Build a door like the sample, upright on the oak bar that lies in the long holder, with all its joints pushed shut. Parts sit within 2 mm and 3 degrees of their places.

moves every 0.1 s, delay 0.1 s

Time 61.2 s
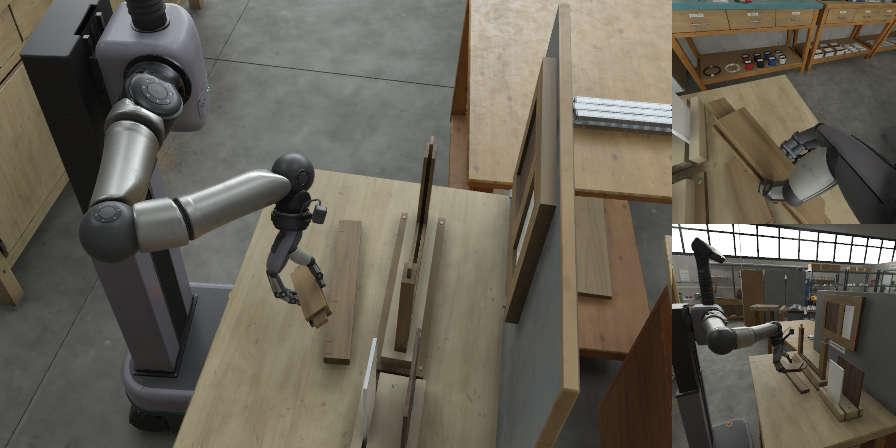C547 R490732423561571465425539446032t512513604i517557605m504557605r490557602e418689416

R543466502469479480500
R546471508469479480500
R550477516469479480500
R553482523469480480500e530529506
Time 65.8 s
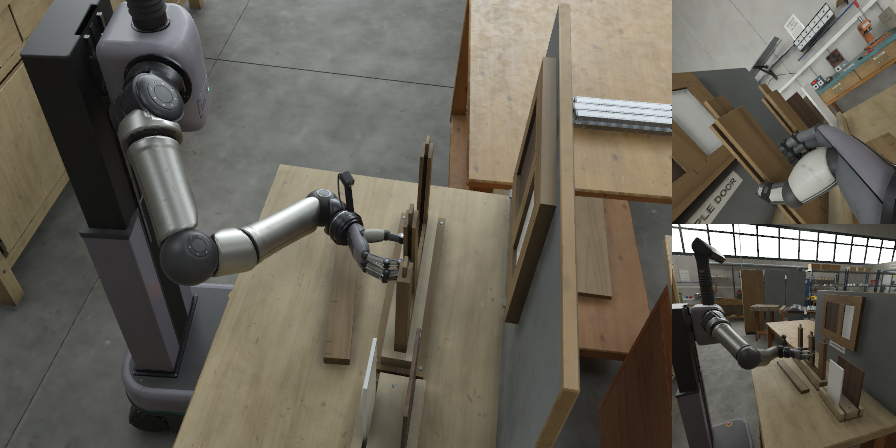C547 R528728439597493477477497403039t513509604i518561606m503561606r490561602e441713424

R474488491492494507500t500493500i500513500
R474481481487490511500t500498500i500506499
R476475472482486516500t500502500
R478470463478482520500t500503500i500499500
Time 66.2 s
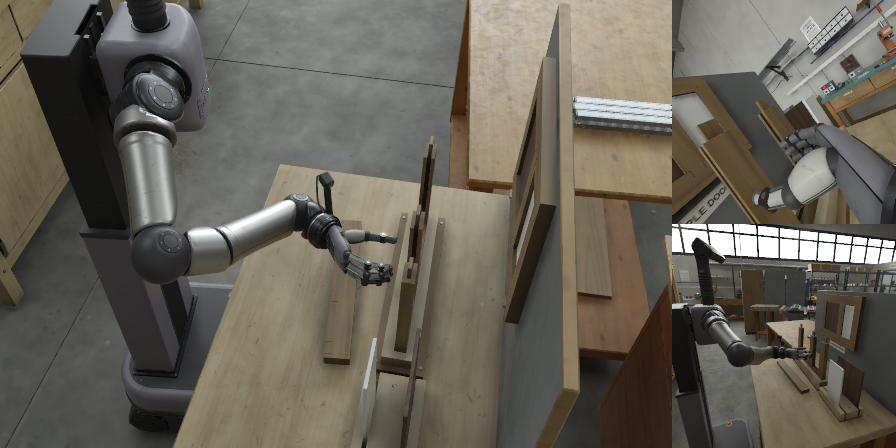C547 R520724435599500486486485402059t513502604i518574605m503574606r490574602e432705419

R480466459476479523500
R482467458475478526500e432431509
R484470459474478527500e440437517
R486474460474479528500e454446521
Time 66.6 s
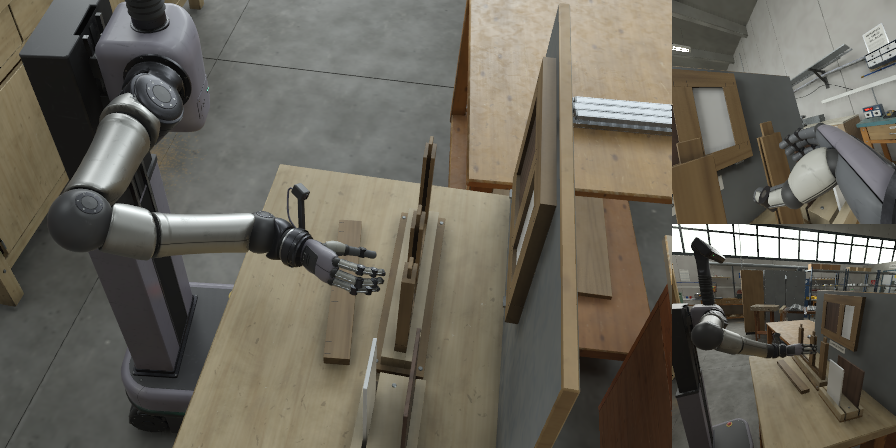C547 R513714421596526507518458411056t513505604i517573606m503574606r490574602e408683416

R489478462475479529500
R491482462476479530500
R494486461476478530500
R496490458475478529500
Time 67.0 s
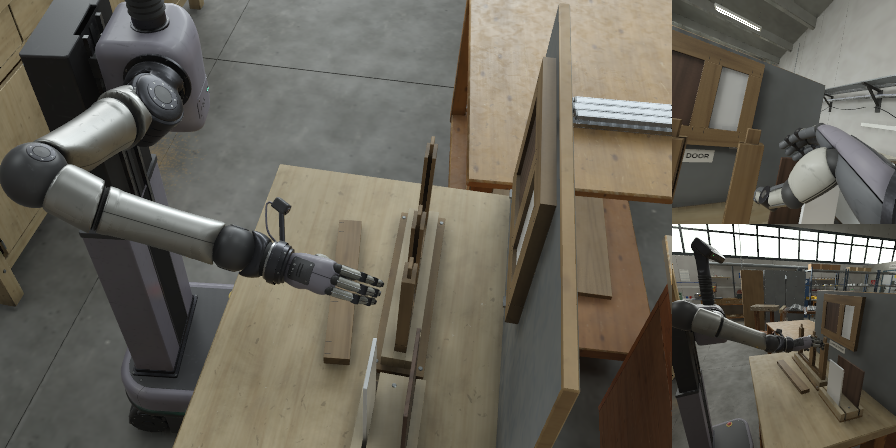C547 R509708408578560516554446435056t513505604i517573606m503574606r490574602e395667423

R498494455475478528500
R501497454476477527500
R503498456477477525500
R504499463480479522500
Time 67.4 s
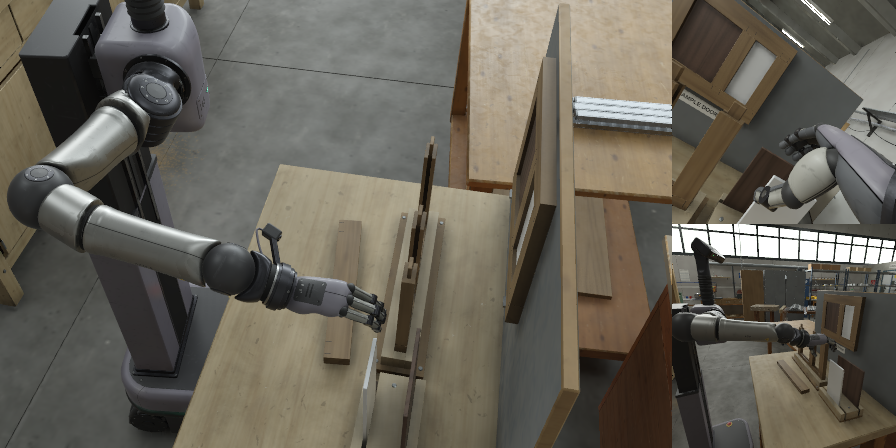C547 R508707389547588510586457474056t513505604i517573606m503574606r490575602e399678419

R503499469483482519500
R501500478487487514500
R500500486491491509500
R500500493
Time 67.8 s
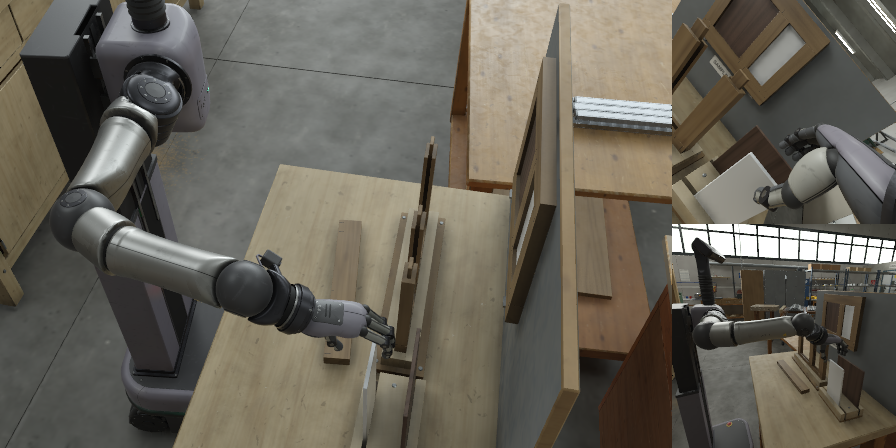C547 R508707380530595502595470496056t513505604i517573606m503574606r490575602e409683416

hold
hold
hold
R500503502t500505500i500497500m500496500r500496500
R499508502t500506500i500496500m500495500
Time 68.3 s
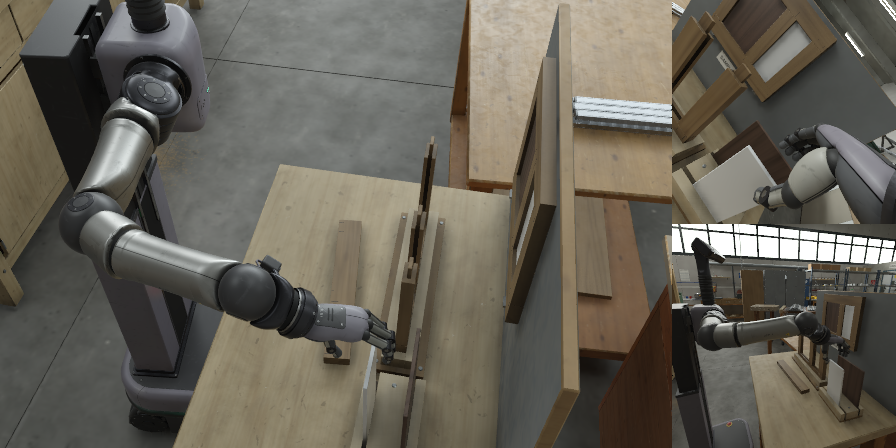C547 R508707379528596500596472499056t513505604i517573606m503574606r490575602e412684416

R499516501500501501500i500496500m500495500r500496500
R498523501t500501500i500500499m500499500r500496500
R499528501t500506500i500497500m500498500
R499529501t500501500i500498500
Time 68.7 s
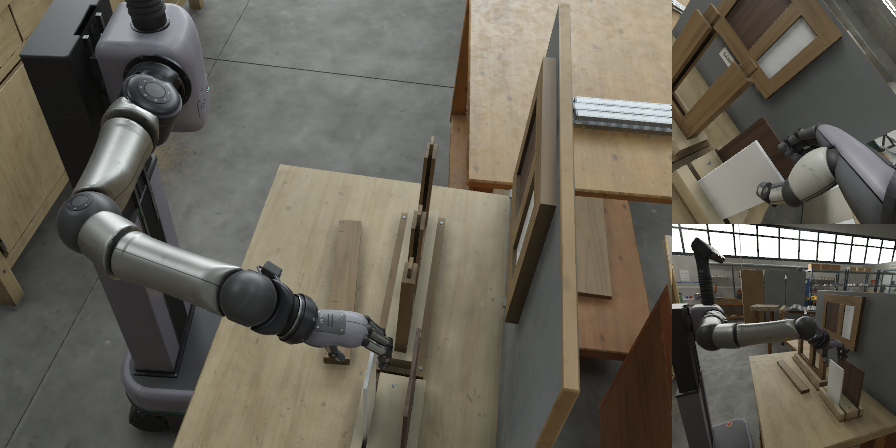C547 R508713379527596500596473499047t513510604i517570605m503569606r490569602e411684416

R500524501t500505500i500497500m500498499
R500517501t500498500i500499500
R500509501
R500504502t500498500
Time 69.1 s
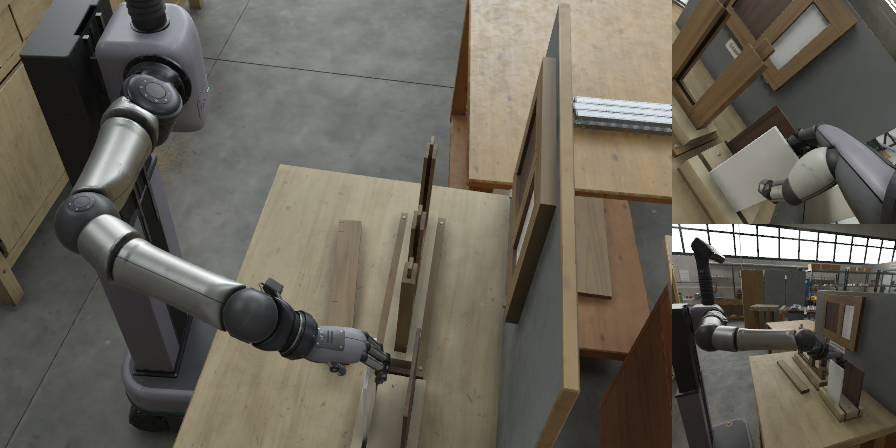C547 R508721379527596500596473498042t513513604i517567605m504567605r490568602e410684416

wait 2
R500499501
hold
Rt501509500i500495500m500497501r500495500
Rt500509500
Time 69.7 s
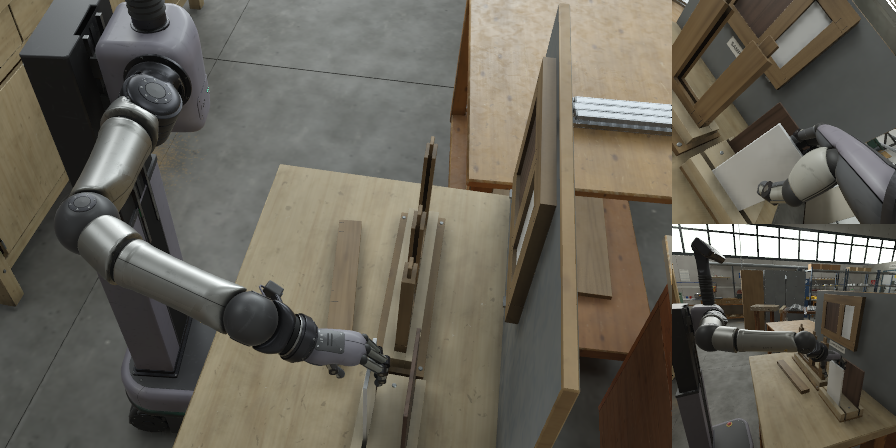C547 R508722379527596500596473498041t513513604i517566605m504567605r490567602e410684416

Rt501514498m500496500r500495500
Rt502515497i500497500m500496500r500497500
Rt502515496
Rt502514495i500498500
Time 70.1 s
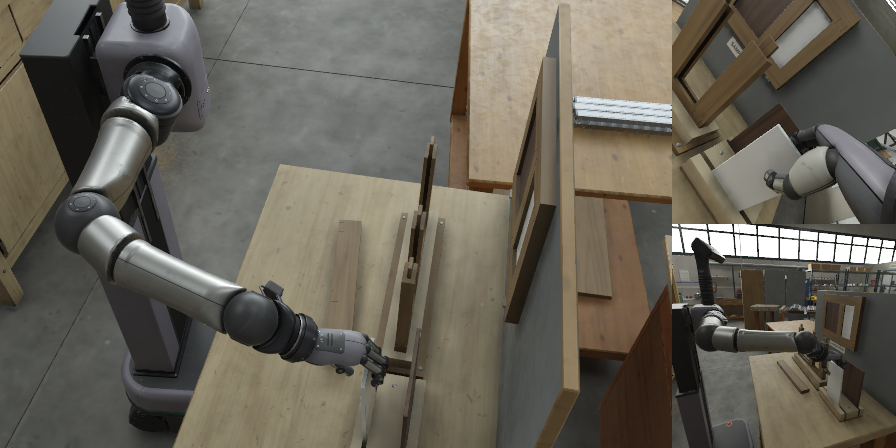C547 R508722379527596500596473498022t514527603i517562605m504562605r490562602e410684416

Rt502514494i501497500
Rt502513493i501496500
Rt503512493i501495500
Rt503512492i500495499
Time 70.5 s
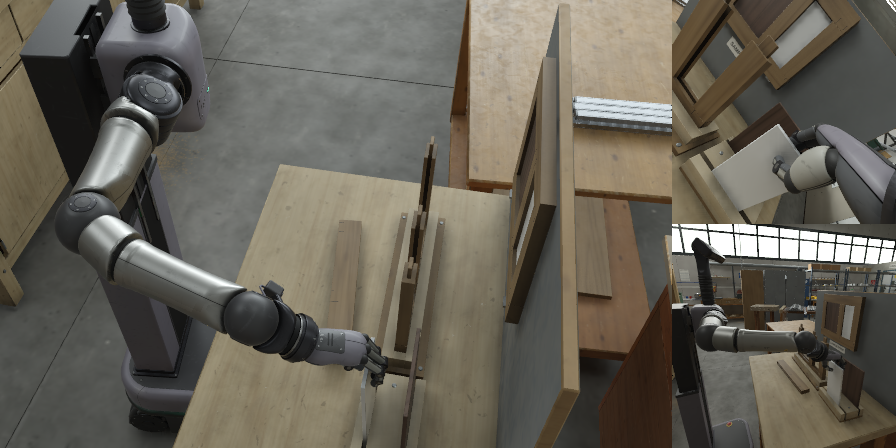C547 R508722379527596500596473498005t517544596i518561606m504561605r490562602e410684416

Rt502510492i499497499
Rt501510492i498498499
hold
Rt500507495
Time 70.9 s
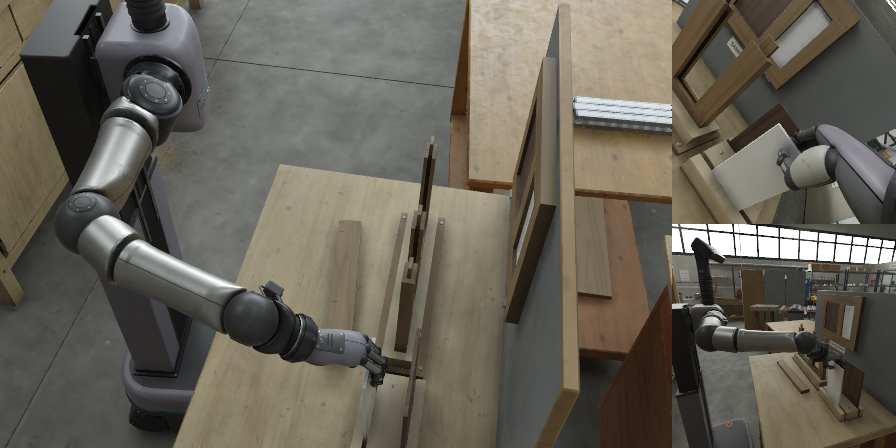C547 R508722379527596500596473498000t519551590i517563606m504562606r490562602e410684416

R500498501i499494499m500498499
R500495501i500494499m500497499
R500490501i501494499m500496498
R500481502
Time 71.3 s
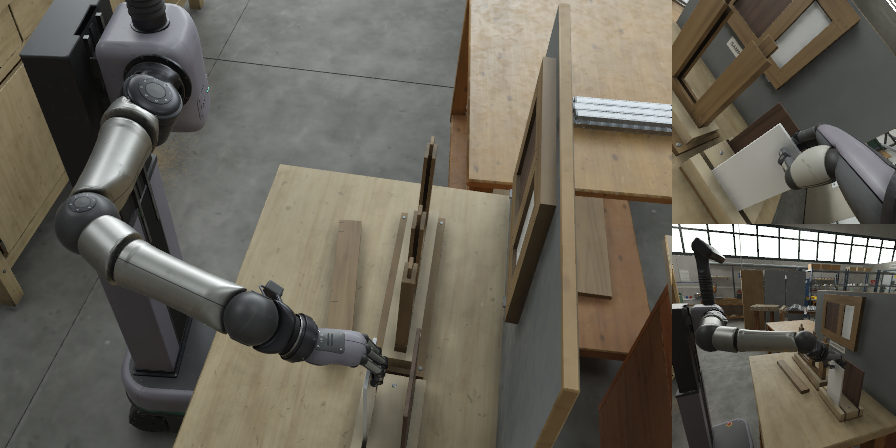C547 R508721379527596500596473498000t518552590i517564605m503562605r490562602e410684416

R500473503
R501462507500499501500
R503454512501497502500
R505450521502494505500
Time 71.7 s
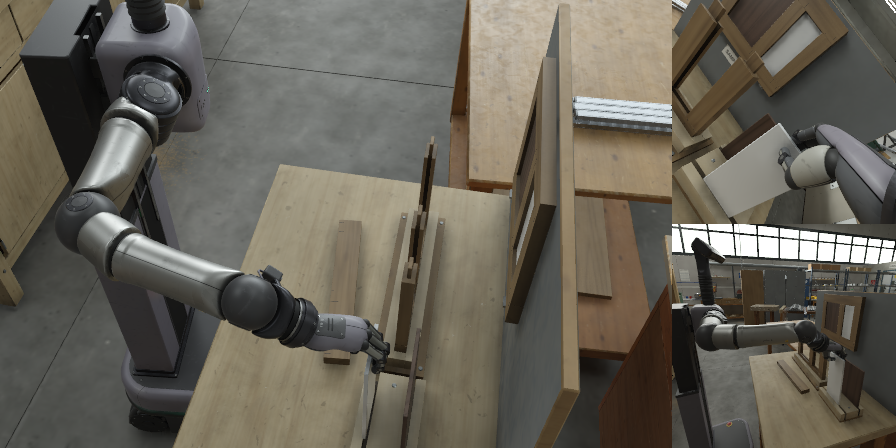C547 R508712380527596500596473499000t518552590i517564605m503562605r490562602e411684416

R508448530504492508500
R510448540505490511500e542506500
R510447547506489513500
R506448552506491516500
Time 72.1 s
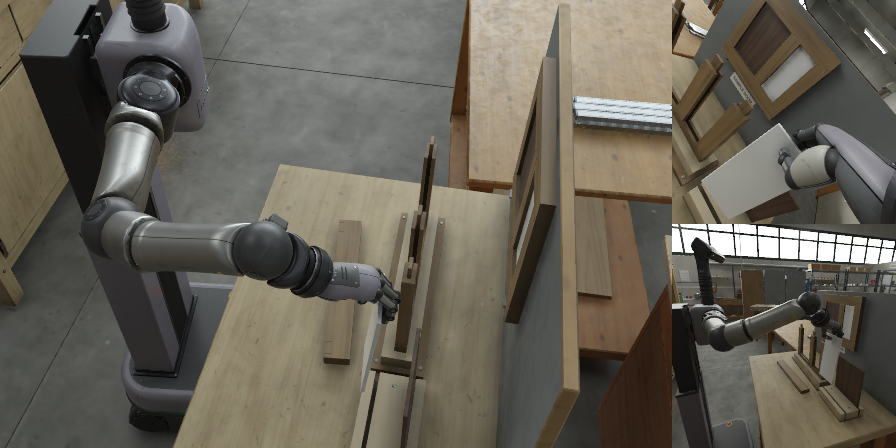C547 R511692393515599508598485510000t518552590i517564605m503562605r490562602e424686416

R500449554505495518500e546482509
R497450552503501517500e530470509
R497451549501506513500
R503453544498509503500
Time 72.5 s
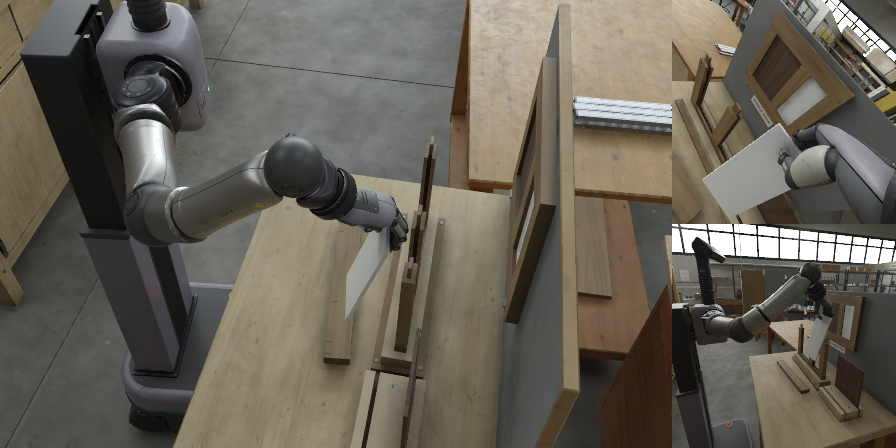C547 R511677408497599513599502512000t518552590i517564605m503562605r490562602e435682418

R513457541495510494500
R524463535493508484500
R532469530492506479500
R530478523493504479500
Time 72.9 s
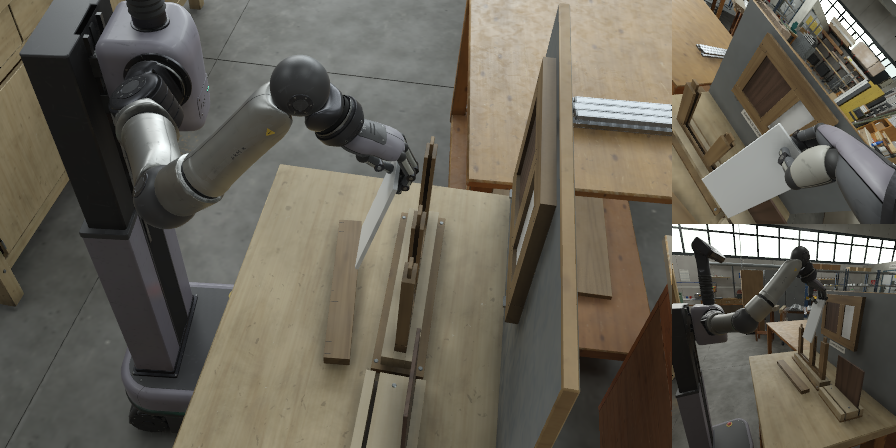C547 R516663422506600507600494501000t518552590i517564605m503562605r490562602e439675421

R525485517494503482500
R515492510496502488500
R508497506
hold
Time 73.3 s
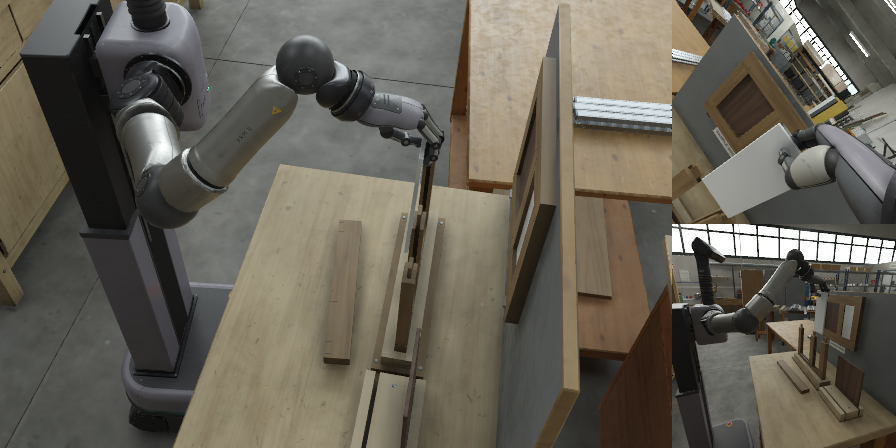C547 R525658427525597500597475498000t518552590i517564605m503562605r490562602e440675421

hold
hold
R499499501
hold
hold
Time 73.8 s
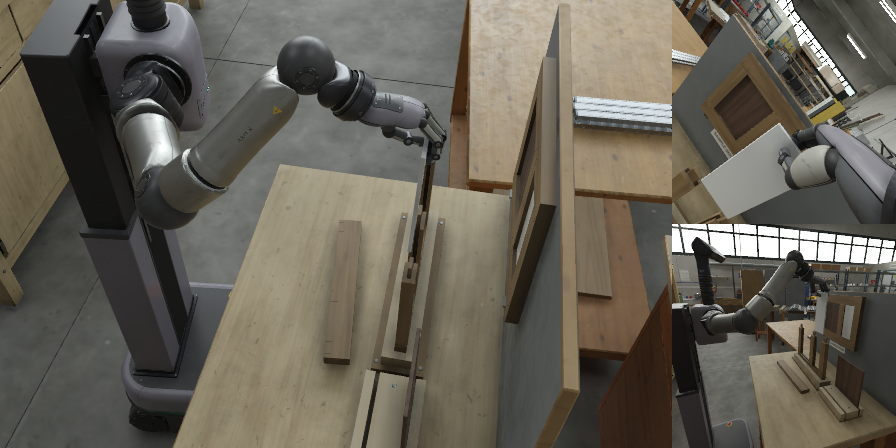C547 R525659427526597500597474498000t518552590i517564605m503562605r490562602e440675421

hold
R500501501500500499500
R500504501500500498500
R500508501
R500512500501499498500
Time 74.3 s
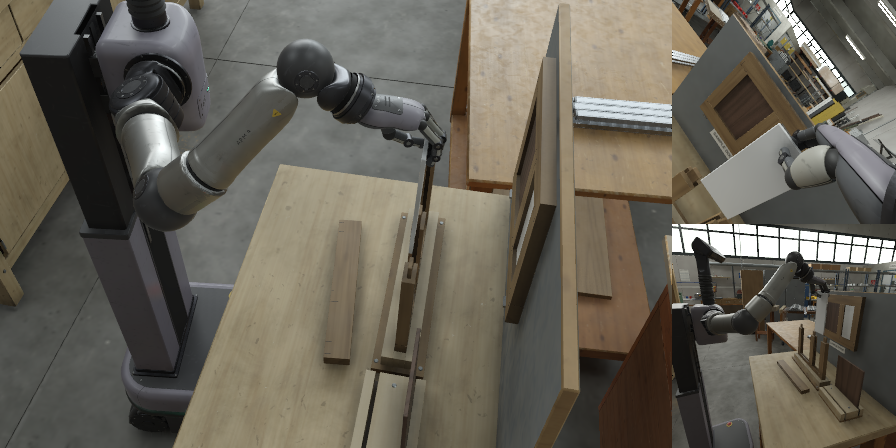C547 R525660427527596500596473498000t518552590i517564605m503562605r490562602e438676420

R500515501
R500517501
R499515501
R499513501
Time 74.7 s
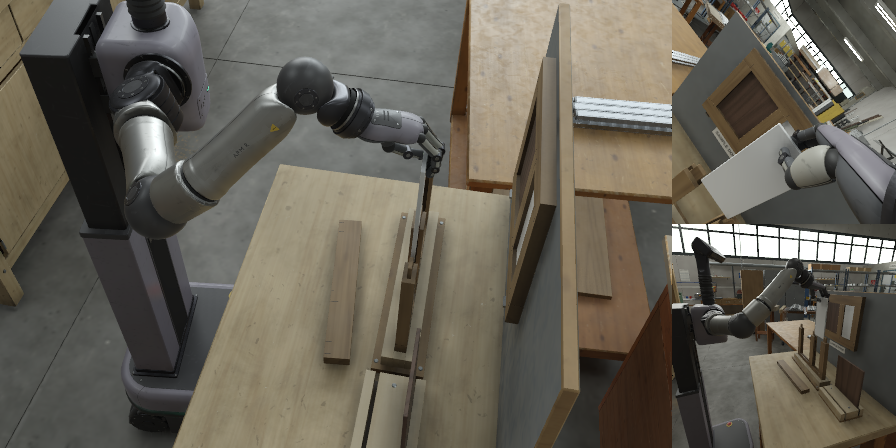C547 R526666426528596501596472499000t518552590i517564605m503562605r490562602e435679419

R499510502
R499507502
hold
hold
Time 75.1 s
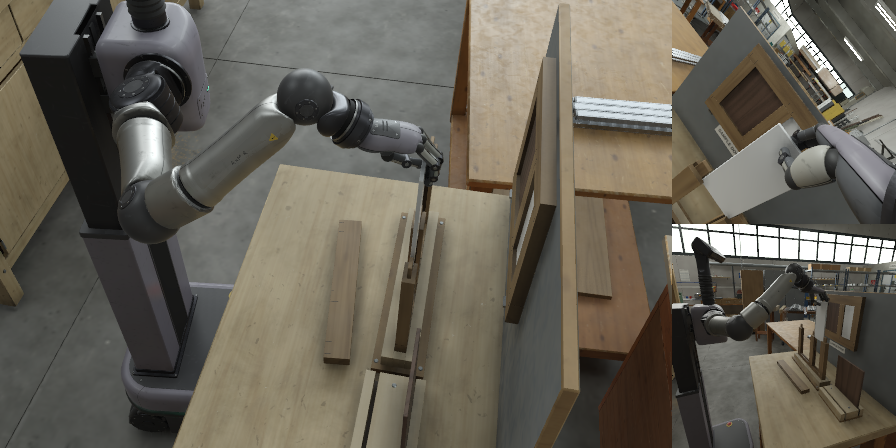C547 R525669426528596501596472499000t518552590i517564605m503562605r490562602e433680418

R500499501
hold
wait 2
R499503502
R500508502
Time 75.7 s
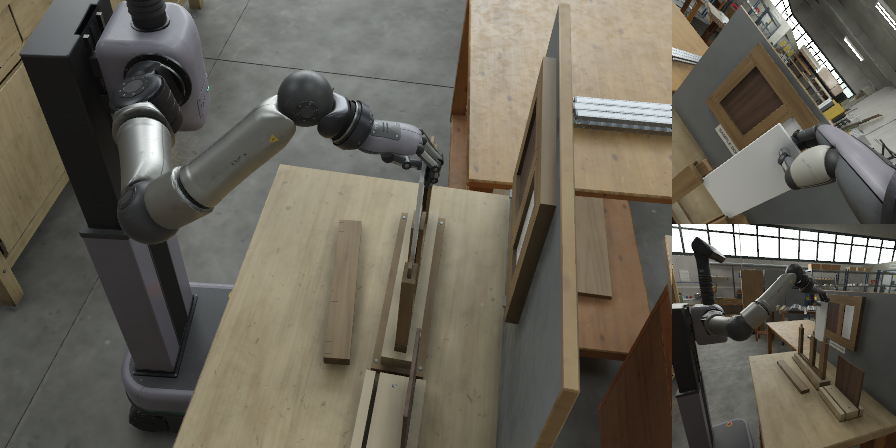C547 R526669426528596501596472499000t518552590i517564605m503562605r490562602e433680418

R500517501
R500525501
R500533501
R500540501
